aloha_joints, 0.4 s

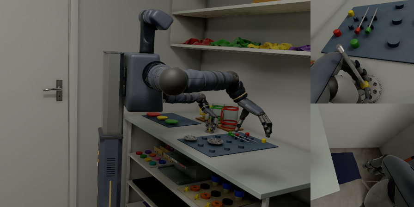R joints 69 101 -68 133 -120 73 -111, 398 -440 241, 0 0 -100, 87 -50 0, 96, tips 15 -12 123, 21 106 124, 4 106 125, -13 107 122, -28 104 102. L joints 38 40 -18 52 83 -78 -48, 574 381 26, -21 -27 -94, -79 61 0, 8, tips 16 -35 123, 23 -57 124, 6 -58 125, -10 -42 56, -22 -42 51. Torso joints 720. Base. Camera -263 -1557 565, 23 96 -19, 97 -22 5
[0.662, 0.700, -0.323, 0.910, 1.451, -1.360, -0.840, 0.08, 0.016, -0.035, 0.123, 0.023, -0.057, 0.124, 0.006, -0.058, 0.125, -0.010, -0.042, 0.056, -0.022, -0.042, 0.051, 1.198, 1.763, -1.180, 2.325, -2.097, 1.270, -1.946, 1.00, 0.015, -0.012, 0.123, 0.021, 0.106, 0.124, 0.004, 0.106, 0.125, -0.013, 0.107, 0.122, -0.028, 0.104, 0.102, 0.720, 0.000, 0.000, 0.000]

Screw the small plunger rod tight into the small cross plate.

[0.744, 0.666, -0.360, 0.786, 1.452, -1.438, -0.989, 0.00, 0.016, -0.056, 0.114, 0.021, -0.048, 0.120, 0.005, -0.046, 0.119, -0.010, -0.043, 0.055, -0.021, -0.042, 0.051, 1.198, 1.759, -1.179, 2.322, -2.096, 1.273, -1.947, 1.00, 0.015, -0.012, 0.123, 0.021, 0.106, 0.124, 0.004, 0.106, 0.125, -0.013, 0.107, 0.122, -0.028, 0.104, 0.102, 0.720, 0.000, 0.000, 0.000]
